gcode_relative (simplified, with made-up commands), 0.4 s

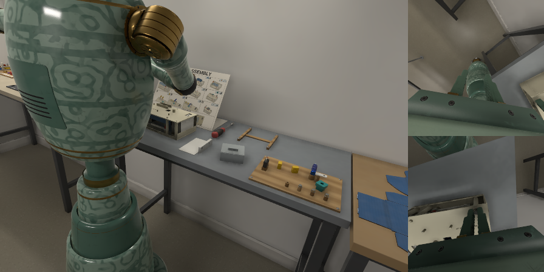R 348 120 964, 0 0 -100, 2 100 0, 9. L 254 387 1023, 0 0 -100, 61 -79 0, 38. Base. Camera -461 -666 1332, 80 43 -42, 50 -86 7

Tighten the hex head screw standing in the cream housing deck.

T1 G91 G1 X0.1 Y-0.4 Z-0.2 A0.2 B-0.2 C-50.4 S0.0
